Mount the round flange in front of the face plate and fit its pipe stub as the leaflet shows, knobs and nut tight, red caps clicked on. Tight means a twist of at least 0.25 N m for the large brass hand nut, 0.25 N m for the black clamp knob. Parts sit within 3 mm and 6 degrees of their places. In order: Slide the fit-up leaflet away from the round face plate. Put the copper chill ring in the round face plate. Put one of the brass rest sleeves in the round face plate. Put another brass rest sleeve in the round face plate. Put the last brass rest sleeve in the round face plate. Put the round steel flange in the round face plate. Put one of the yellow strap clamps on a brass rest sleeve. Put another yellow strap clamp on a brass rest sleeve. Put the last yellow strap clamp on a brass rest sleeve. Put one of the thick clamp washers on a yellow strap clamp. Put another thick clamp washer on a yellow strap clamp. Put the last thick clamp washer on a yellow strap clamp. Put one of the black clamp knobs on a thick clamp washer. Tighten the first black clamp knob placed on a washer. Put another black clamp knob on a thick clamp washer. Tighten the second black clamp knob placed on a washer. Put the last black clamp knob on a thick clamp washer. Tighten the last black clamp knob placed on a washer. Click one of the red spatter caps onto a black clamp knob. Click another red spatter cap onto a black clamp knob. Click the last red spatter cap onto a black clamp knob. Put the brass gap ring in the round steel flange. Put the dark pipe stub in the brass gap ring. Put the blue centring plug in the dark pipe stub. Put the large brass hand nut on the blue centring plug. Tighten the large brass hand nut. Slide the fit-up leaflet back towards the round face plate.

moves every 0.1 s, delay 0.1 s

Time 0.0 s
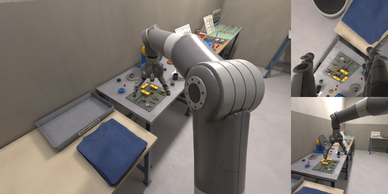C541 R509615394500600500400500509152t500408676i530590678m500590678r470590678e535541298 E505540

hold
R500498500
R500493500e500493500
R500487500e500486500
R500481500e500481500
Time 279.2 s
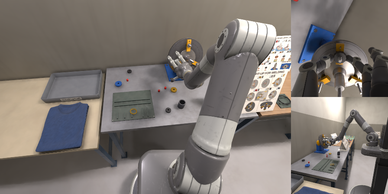C554 R559666436489543590446421531035t500471676i530596676m500530677r470596676e560551324 E500554

R499501502503490478500t500498500m500502500
R500501502503488473500
R500500501503488473500t500500499
R500500499503489477500t500500499
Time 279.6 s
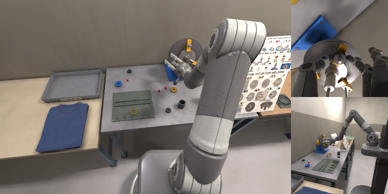C554 R559666437489543590417447516039t500469676i530596676m500531677r470596676e555551325 E500554

R500500498502494487500m500499500
R501499498500498496500
R501499498
Rt500498500i500506496r500507496
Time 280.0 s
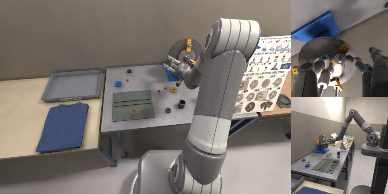C554 R559666436489543590410457510038t500469675i530596676m500531677r470596676e553551325 E500554

hold
hold
Rt500502501i500525484m500498501r500524483
Rt500503501m500497501r500523484
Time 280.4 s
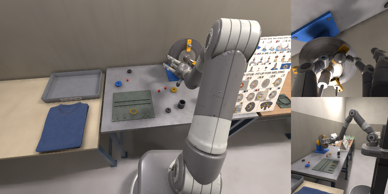C554 R559666436489543590410457510040t500468675i530608669m500531677r470607669e553551325 E500554

Rt500503501m500501501
R500500500500501500500t500504500
R500500500500502503500t500505500
R500500501499503507500t500505500
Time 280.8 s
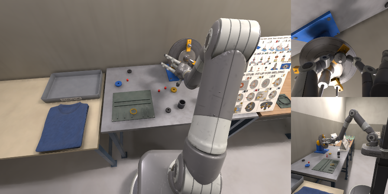C554 R559666436490543590411455511037t500471676i530624657m500531678r470624657e553551325 E500554

R500500500499505510500t500508498i500498502m500486496r500497502
R499500500499506512500t500516494i500493506m500471490r500493506e502500500
R499500500499506513500t500523490m500461483r500493506
R499500500498506513500i500492506m500463484r500492506
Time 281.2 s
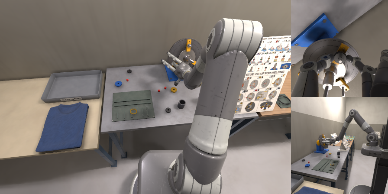C554 R560666436490542590421441519033t500473676i530619662m500529678r470619662e555551325 E500554

R500500500498506514500i500492506r500492506
R500500500501499498500i500492506r500492506
Ri500492505m500465485r500492505
Ri500492505r500492505
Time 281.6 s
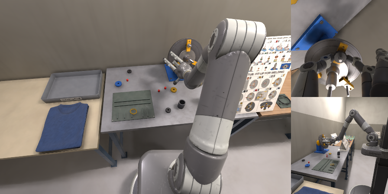C554 R560666436490542590424439520031t500474675i530610669m500528677r470609669e556551325 E500554

Ri500492505r500492505
Ri500492505r500492505
R498501499499500500500
R497501498499501503500
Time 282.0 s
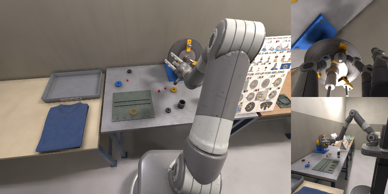C554 R560666436490542590424438521031t500474675i530600674m500528677r470600675e556551325 E500554

R496501496498502506500
R496501496498504510500
R496501496498505512500
R496501496498505512500
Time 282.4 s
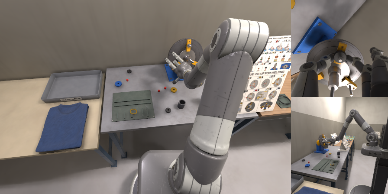C554 R560666436490543590433430525031t500474675i530599675m500528677r470599675e557551324 E500554

R495502496498505511500
R495502496499503507500
hold
R494501496499500502500
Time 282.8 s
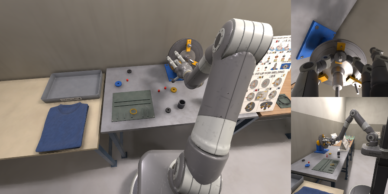C554 R560666436490542590443423530031t500474675i530599675m500528677r470599675e559551324 E500554

hold
hold
R499499499500500500500
hold
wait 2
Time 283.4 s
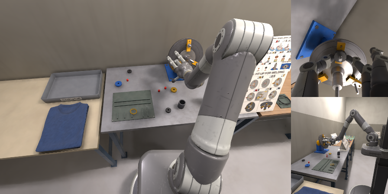C554 R560666436490542590443424530031t500474675i530599675m500528677r470599675e559551324 E500554

R500500500500500500500
hold
hold
hold
R499500499t500521491m500467487
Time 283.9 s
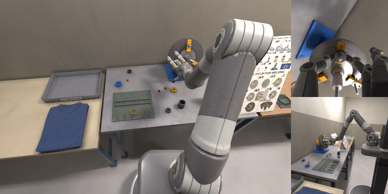C554 R560666436490542590442424529030t500474675i530599675m500528677r470599675e559551324 E500554

R497501497499501502500t500511496m500484495
R495501496498501503500t500499500m500499500
R494502496t500499500m500501500
R495502496t500498500m500502500
Rt500498500m500503500
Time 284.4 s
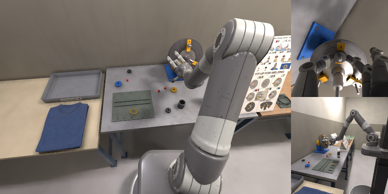C554 R559666435490543590444423531036t500471676i530599675m500530678r470599675e559551324 E500554

Rt500493500i500508495m500505500r500509495
Rt500492500i500514491m500505500r500515491
Rt500494500i500519487m500502500r500518488
Rt500498500i500515489r500515489
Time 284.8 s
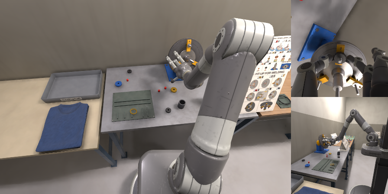C554 R559666435490543590444423531047t500464676i530609669m500535678r470610669e559551324 E500554

Ri500511491r500509493
R501499499t500498500i500507494m500501500r500507494
R501495491r500504496
R502492482r500503497
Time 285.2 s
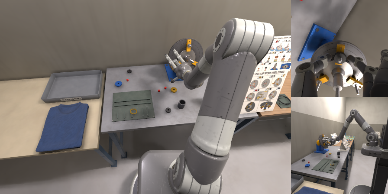C554 R559666434490543589444423531049t500463676i530623658m500535678r470622659e559550322 E500554

R501492479501498497500r500503497
R500496481501495492500r500505496
R498501482501492484500
R496504481501489476500r500502498
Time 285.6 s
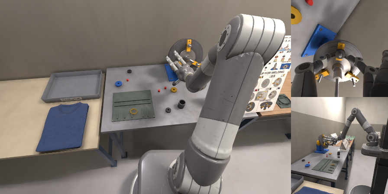C554 R560663427489543590439426528051t500462676i530624657m500536678r470623659e558546319 E500554

R495506480502486471500
R494508480501484468500
R495509481500483467500
R495508483500482467500
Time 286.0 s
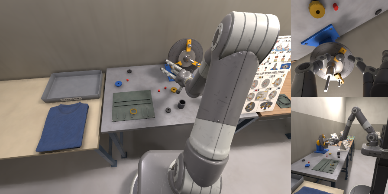C554 R557666417489547588407465507051t500461676i530624657m500536678r470625657e551544317 E500554

R495508484500482468500
R494509484499482468500
R494509484498481468500
R495508485497481468500
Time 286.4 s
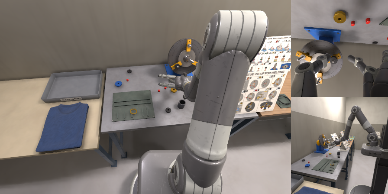C554 R555670409489552585403514479051t500461676i530624657m500536678r470625657e544543316 E500554

R496508485496480469500
R495508485495479470500
R495508485494478471500
R495508485493478472500
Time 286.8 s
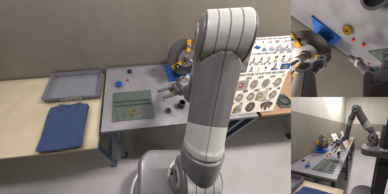C554 R553674402490562578432553449051t500461676i530624657m500536678r470625657e538541313 E500554

R495508484492477473500
R494508484491476474500
R494509483489475475500
R494510483488475477500
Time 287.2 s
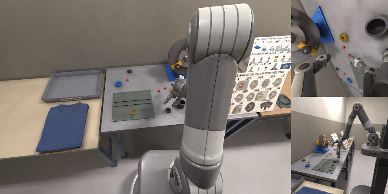C554 R550678395492575566481564425051t500461676i530624657m500536678r470625657e534538309 E500554

R495508486489479483500
R496506488490484489500
R496506489490487491500
R496506490491488492500
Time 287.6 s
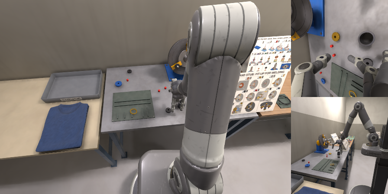C554 R548682388494586551520551416051t500461676i530624657m500536678r470625657e536537306 E500554

R497505492493490494500
R498504493494493496500
R498504494495494497500
R497504494495494498500
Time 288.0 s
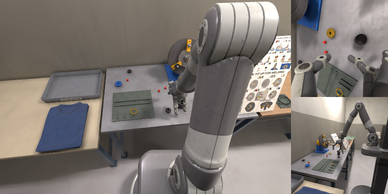C554 R547684385496591541536540416051t500461676i530624657m500536678r470625657e538536306 E500554

R497504494495495498500
R498504494495495497500
R499504494495494497500
R498503494495494497500
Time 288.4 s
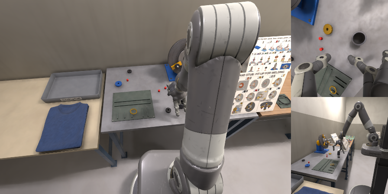C554 R546685382496594534545532417051t500461676i530624657m500536678r470625657e532538308 E500554

R498503494495495497500
R495508489491493497500
R492516480483488496500
R491520476480487495500
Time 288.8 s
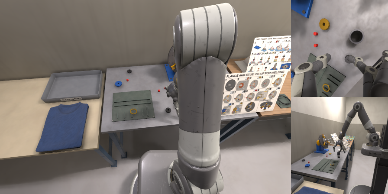C554 R544688377497598522555520419051t500461676i530624657m500536678r470624657e522541311 E500554

R493521480483492496500
R496519486489497498500
R498515493495499499500
R499510498
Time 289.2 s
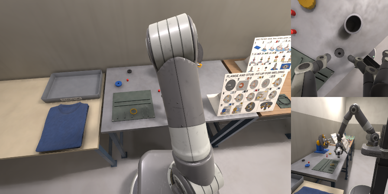C554 R542697369501600500564500423051t500461676i530624657m500536678r470624657e514548318 E500554

R500505500
R500502500
hold
hold
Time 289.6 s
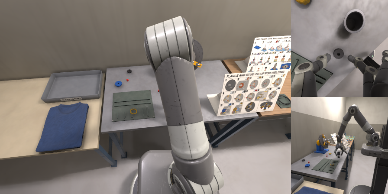C554 R542699369501600500564499423051t500461676i530624657m500536678r470624657e514549319 E500554

hold
R500508500500500501500
R500516500
R501517500
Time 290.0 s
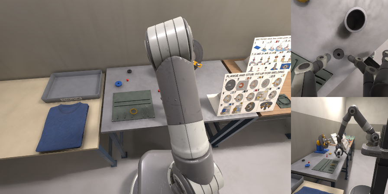C554 R542702369500600500564500423051t500461676i530624657m500536678r470624657e515550320 E500554

R500513500
R500507500
hold
hold
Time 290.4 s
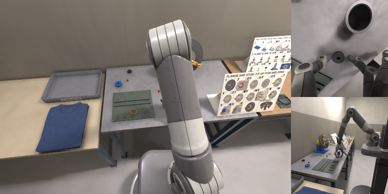C554 R542706369500600500564500424051t500462676i530624657m500536678r470624657e516553324 E500554

Rt500504500m500496500
hold
Rt500504500m500496500
Rt500504500m500496500
Rt500504500m500496500
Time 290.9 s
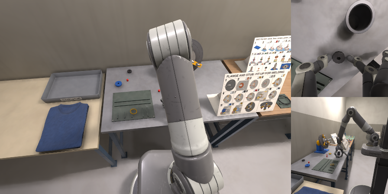C554 R542706369500600500564500424043t500465676i530624657m500532678r470624657e516553324 E500554

Rt500504500m500496500
Rt500504500m500496500
Rt500504500m500496500
Rt500499500m500496500
Rt500503499i500499501m500495499r500499501
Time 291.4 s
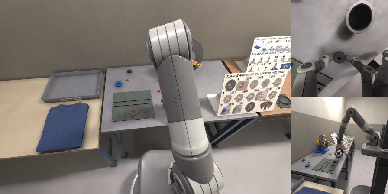C554 R542706369500600500564500423036t500467676i530624657m500527678r470624657e516553324 E500554

Rt500508498i500494505m500489497r500494505
Rt500512497i500493506m500484495r500493506
Ri500492506r500492506
Rt500512497i500492506m500483495r500492506
Rt500512497i500492506r500492506
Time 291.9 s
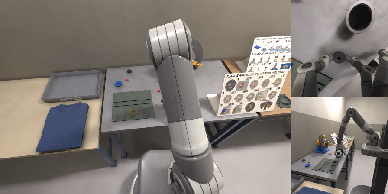C554 R542706369500600500564500424033t500469675i530615665m500526678r470615665e516553324 E500554

R500499499i500492505r500492505
R500491500i500492505m500483494r500492505
R501481501500501500500i500492505r500492505
R503472505502503501500i500492505r500492505
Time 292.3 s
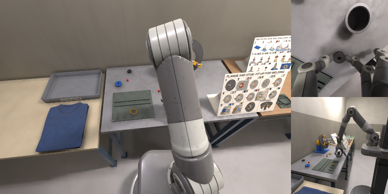C554 R542702369500600500564500423033t500470675i530605671m500526678r470605671e515551321 E500554

R507467512504505501500i500492504r500492504
R511464519506510501500
R513463524509514502500i500496502r500496502
R515464528511517503500i500497501r500496501
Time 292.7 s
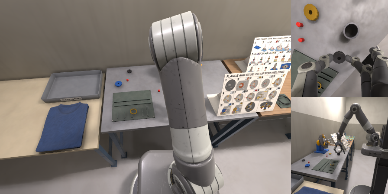C554 R546686377498599510552509415033t500470675i530597675m500526678r470597675e518543312 E500554

R516465530513519505500
R515466531514521506500
R515467531515522508500
R515467531517523510500
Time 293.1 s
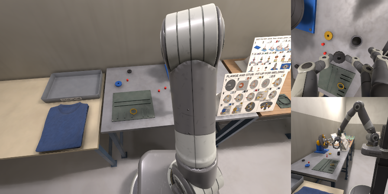C554 R553671391496595531521532408033t500470675i530595676m500526678r470594676e524537305 E500554

R516467531518524512500
R515468530517523514500
R514470529517522515500
R515470529517521517500
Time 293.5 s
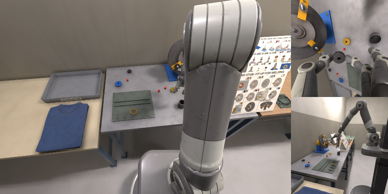C554 R559657405493582556480554418033t500470675i530595676m500526678r470594676e532534300 E500554

R516469529517520519500
R518468531516519520500
R519469532516517520500
R521471533515514519500
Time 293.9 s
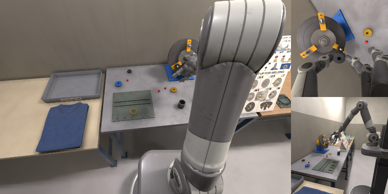C554 R567643419490564576441558444033t500470675i530595676m500526678r470594676e537534301 E500554

R522472534514512518500
R520475533512510517500
R517480532510508515500
R513487528507505510500
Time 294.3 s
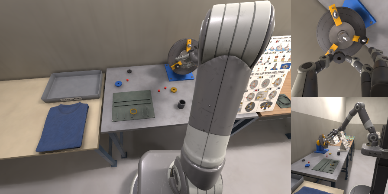C554 R576631434489547588420548464033t500470675i530595676m500526678r470594676e540538309 E500554

R509494523505503506500
R504500517503502503500
R500503511
R499503506
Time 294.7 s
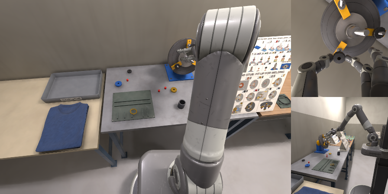C554 R578630442489543590416544469033t500470675i530595676m500526678r470594676e541541314 E500554

hold
R500500500
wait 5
R499500499
hold
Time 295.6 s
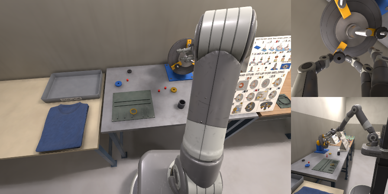C554 R578631443490543590416545469033t500470675i530595676m500526678r470594676e541542315 E500554

R500500500
hold
hold
R500500501501499501500
R500500502502498501500
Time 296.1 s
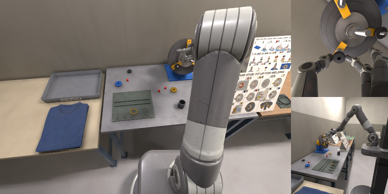C554 R578631443489542590416545469033t500470675i530595676m500526678r470594676e541542315 E500554

R500501503502498501500
R499502504
R498502504
R499501504
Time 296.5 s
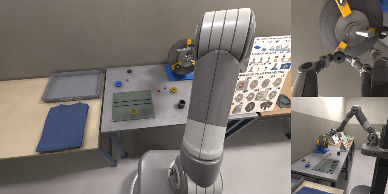C554 R578631444487540591416544468033t500470675i530595676m500526678r470594676e542543317 E500554

R499501505
R499502505
R499502504
R499502504
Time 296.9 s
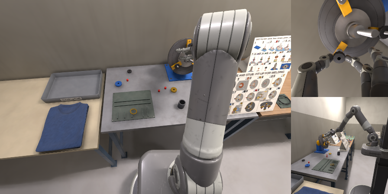C554 R577632446487540591416544468033t500470675i530595676m500526678r470594676e542545319 E500554

R499502504
R499502505
R499501505
R500502504
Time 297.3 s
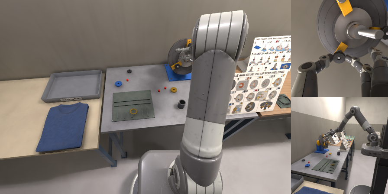C554 R577633448487540591416544468033t500470675i530595676m500526678r470594676e542546321 E500554

R499502504
R499502505
R499502505
R499501504
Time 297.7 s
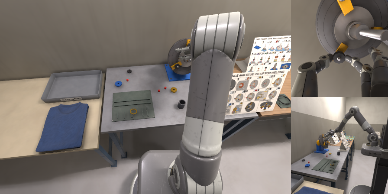C554 R577634450487540591416544468033t500469675i530595676m500526678r470594676e542547322 E500554

R500500500
R499500500
hold
hold
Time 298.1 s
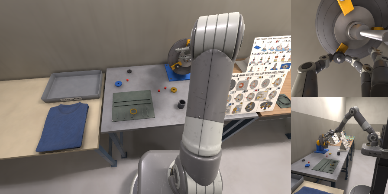C554 R577634450487540591416544468033t500469676i530595676m500526678r470594676e542547322 E500554

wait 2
R499499501499506513500
R499499501497513527500
R500499501496517537500
R500499502495520543500
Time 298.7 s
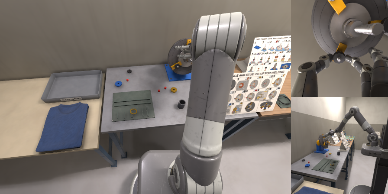C554 R577634450488540591404519479033t500469676i530595676m500526678r470594676e544546321 E500554

R500500502495521544500
R500500501495519541500
R500500501497512528500
hold
